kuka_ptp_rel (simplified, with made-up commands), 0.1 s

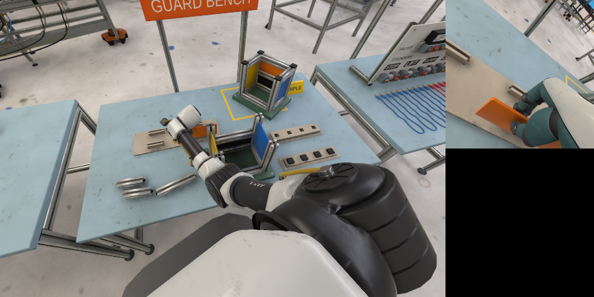R joints 32 -3 57 -20 -56 30, 618 -246 90, 0 0 -100, 92 -39 0, 1, tips 14 37 124, 24 53 125, 6 54 125, -10 42 56, -22 41 51. Torso joints 455. Base. Head -35 55. Camera 52 -45 766, 47 -33 -82, -57 -82 0

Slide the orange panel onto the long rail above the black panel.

PTP_REL {A1 -0.02, A2 -0.03, A3 0.78, A4 0.12, A5 -0.73, A6 -0.28}
GRIP(0.0)
